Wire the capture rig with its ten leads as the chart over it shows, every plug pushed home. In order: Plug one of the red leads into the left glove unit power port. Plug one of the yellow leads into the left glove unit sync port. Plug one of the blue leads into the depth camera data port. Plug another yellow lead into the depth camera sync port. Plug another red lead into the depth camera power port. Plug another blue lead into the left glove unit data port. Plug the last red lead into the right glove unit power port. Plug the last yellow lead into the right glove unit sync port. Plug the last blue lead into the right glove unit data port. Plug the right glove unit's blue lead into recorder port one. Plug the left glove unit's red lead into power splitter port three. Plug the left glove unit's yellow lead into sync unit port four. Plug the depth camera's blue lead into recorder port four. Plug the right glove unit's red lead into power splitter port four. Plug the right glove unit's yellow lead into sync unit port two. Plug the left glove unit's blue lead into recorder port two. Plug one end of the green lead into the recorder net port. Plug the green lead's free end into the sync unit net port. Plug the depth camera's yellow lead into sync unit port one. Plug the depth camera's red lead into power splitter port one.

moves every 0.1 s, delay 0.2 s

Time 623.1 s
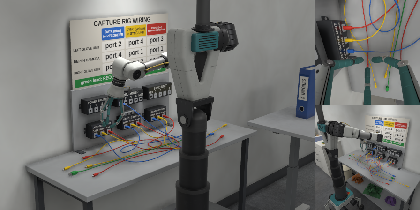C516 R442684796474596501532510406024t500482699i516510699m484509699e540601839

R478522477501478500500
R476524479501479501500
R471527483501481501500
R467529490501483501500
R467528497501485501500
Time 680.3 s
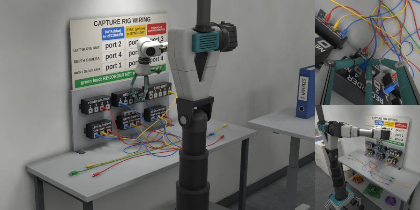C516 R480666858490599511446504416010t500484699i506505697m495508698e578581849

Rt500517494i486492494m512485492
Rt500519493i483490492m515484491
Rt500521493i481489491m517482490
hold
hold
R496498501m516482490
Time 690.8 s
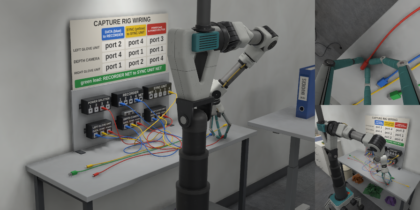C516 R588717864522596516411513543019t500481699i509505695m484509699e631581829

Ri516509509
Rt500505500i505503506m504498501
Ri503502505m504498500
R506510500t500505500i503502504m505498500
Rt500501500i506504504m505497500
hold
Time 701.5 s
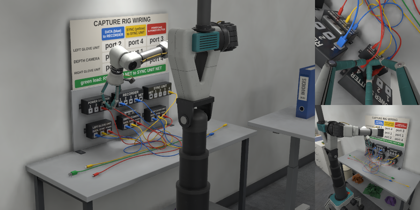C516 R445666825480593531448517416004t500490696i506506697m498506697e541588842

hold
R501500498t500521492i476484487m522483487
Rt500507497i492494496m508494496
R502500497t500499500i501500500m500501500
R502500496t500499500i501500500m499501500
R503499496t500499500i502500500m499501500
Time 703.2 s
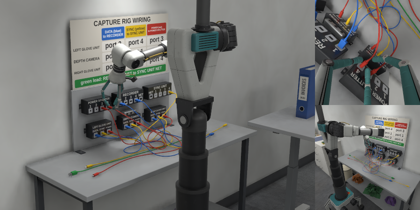C516 R447664823480593531448517416028t500480699i518510699m483510699e542587843

R542486503500504500500t500507498i490494497m509494497e537490511
R546494513499509500500t500498502i504502502m496503502
R545500519498515500500
R546505525498518500500m494504502
R550507529499518499500i502501500
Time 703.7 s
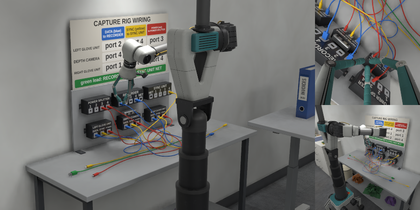C516 R462658824481593532442516420017t500484699i512507699m488507699e553584846

R554509531499517499500
R555508532499516500500
R556509533499515500500e558497497
R555509533499515500500e557493495
R555509533499515499500
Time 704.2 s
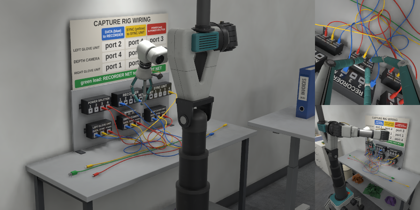C516 R487663840490594533422514438024t500482700i516509699m484510700e579585848

R555509532499516500500
R556509532499516500500
R556509533499516500500
R555509533499515499500
R555509533499515499500
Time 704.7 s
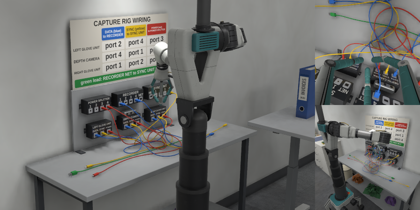C516 R512667855498594533410513458024t500482700i516509699m484510700e602582844

R555509533499515500500
R556508534500516500500
R556508533500516500500
R556509533499516500500
R555509533499515500500
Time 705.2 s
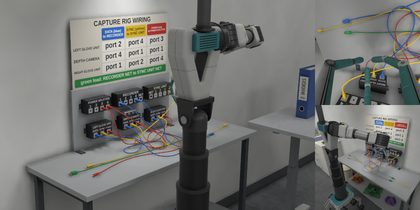C516 R536672870506595531403513480024t500482700i516509699m484510700e620579837

R555509533499515500500
R555508534499515500500
R556508534499516500500
R556509534499516500500
R556509533500516500500
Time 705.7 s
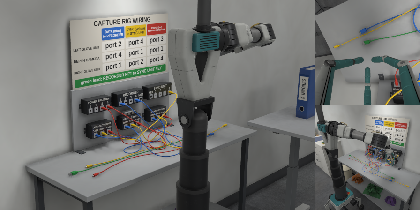C516 R558676884512596527401512500024t500482700i516509699m484510700e629576831

R555508533500515500500
R555508533500515500500
R555509534499516500500
R553509534499517500500
R547512532499517500500
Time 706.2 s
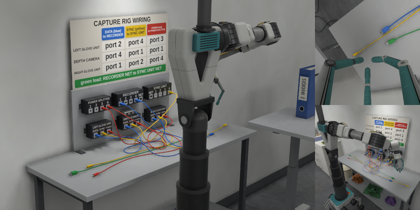C516 R582680899517596522403512523024t500482700i516509699m484510700e634574827

R540515531499517499500
R534524533500514499500e476513518
R528532536500511500500e467516522
R520536535500509500500e459520525
R511536532501508500500
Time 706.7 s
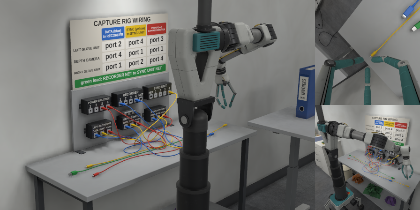C516 R603690916522596514412513546024t500482700i516509699m484510700e627578832

R504532525501507499500
R501526518501506499500
R500515510
R500506503
hold
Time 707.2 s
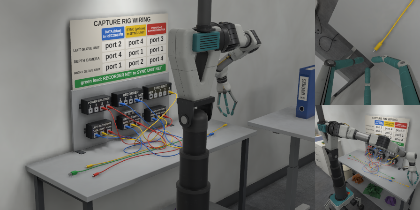C516 R605704927524596512417514554024t500482700i516509699m484510700e613586839

hold
hold
R496502494500502500500
R494505490500503500500
R494509489
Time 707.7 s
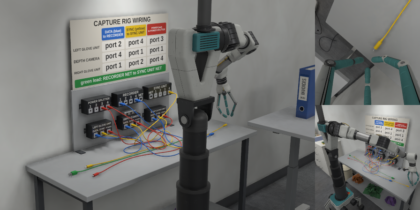C516 R605705927524596512418513555024t500482700i516509699m484510700e610587840

R495511491
R493513489
R489514485
R486510480
R485506479
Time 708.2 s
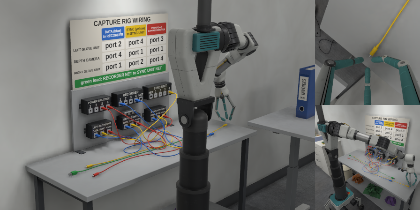C516 R602711923524596511419514557024t500482700i516509699m484510700e610589840

R489503483
R493505488
R498509494
R501514496
R503515498
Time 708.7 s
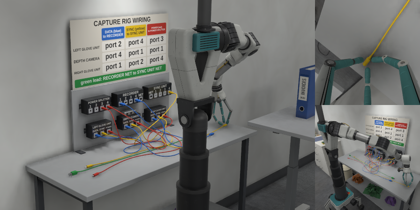C516 R598714917524596511419514557024t500482700i516509699m484510700e611590839

R504514498
R505512498i504503503
hold
Rt500499500i509505506
Ri510506507
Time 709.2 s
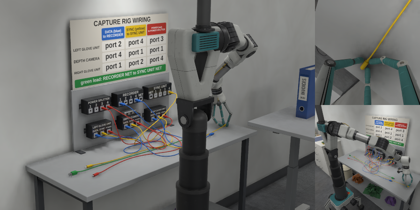C516 R598717917524596512419513557019t500482700i510506695m484510699e609592840

Ri512507507m500499500
Rt500499500i513508508
Ri515509508
Rt500501500i512507507m501499500
Rt500504500i504503505m504498500
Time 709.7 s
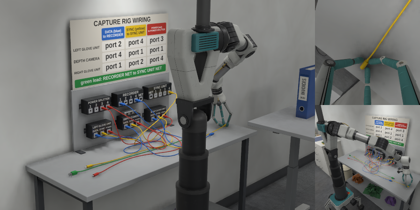C516 R598717917523597512419513557018t500482699i509505695m484509699e609592840

Rt500505500i503502504
Rt500505500i503502504m504498500
Rt500501500i507503504m504498500
Rt500499500
Rm504498500
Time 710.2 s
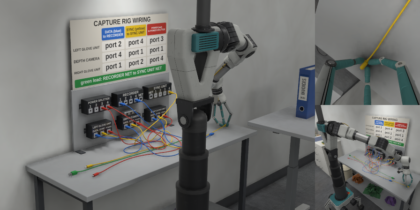C516 R599717917524596512419513557013t500484699i507505696m487507699e609592840

hold
hold
Rm504499500
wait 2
Ri506504503m500501500
Rt500510497i494497499m512494496
Rt500521492i480490492m526486488
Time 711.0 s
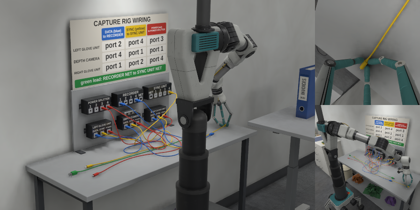C516 R598717917524596512419513557013t500483699i508503696m488506699e609592840

Rt500531487i469482484m537479480
Rt500529488m532481482
Ri474482485
hold
R500505497
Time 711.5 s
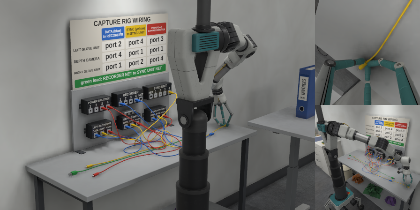C516 R599718917525596512419514557004t500487697i502504695m494504696e609593840

R500503497
R500500497
R500497497e499497501
R500493498
R500490498
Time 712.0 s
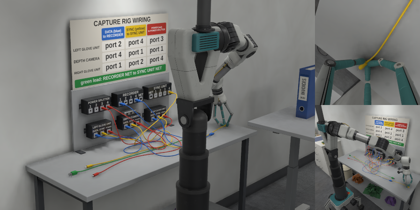C516 R599718917524596511419514557004t500487697i502504695m494504696e610592840

R500485497t500522492i480486490m525485488
R500482497t500518494i484488492m520487490
R499478498
R499477498i483487491
R500475498
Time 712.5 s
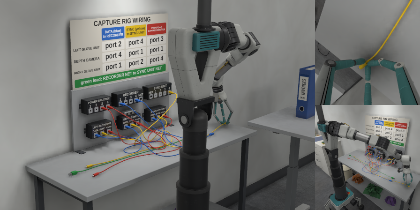C516 R599712917524596512419513557004t500487697i503505696m494505697e613588839

R499474498
R500479498
hold
hold
hold
